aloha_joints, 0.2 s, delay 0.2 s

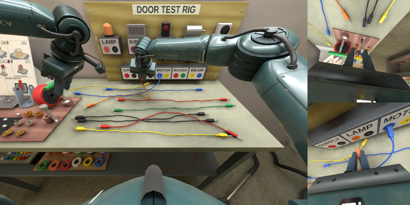R joints 109 1 -107 66 -96 61 -106, 630 60 77, 58 13 -81, -3 -98 -17, 11. L joints 141 39 -128 107 -76 107 -40, 415 309 145, -1 57 -82, -100 0 1, 24. Torso joints 259. Base. Head 0 40. Camera 114 0 336, 77 0 -64, 0 -100 0
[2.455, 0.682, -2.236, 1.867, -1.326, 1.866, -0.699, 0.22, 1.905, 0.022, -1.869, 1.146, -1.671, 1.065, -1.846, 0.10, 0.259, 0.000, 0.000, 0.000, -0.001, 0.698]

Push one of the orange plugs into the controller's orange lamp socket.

[2.455, 0.682, -2.236, 1.867, -1.325, 1.866, -0.699, 0.22, 1.890, 0.018, -1.867, 1.121, -1.671, 1.048, -1.877, 0.00, 0.259, 0.000, 0.000, 0.000, -0.003, 0.697]
